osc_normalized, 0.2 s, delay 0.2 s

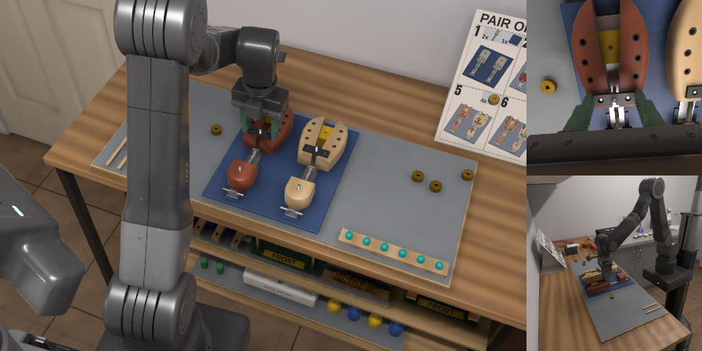R 547 -32 74, 1 0 -100, -10 -99 0, 57. Base. Camera -282 -285 993, 60 18 -78, 28 -96 0

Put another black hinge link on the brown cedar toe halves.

[0.002, 0.004, 0.002, 0.000, 0.000, 0.000, -0.21, 0.000, 0.000, 0.000]
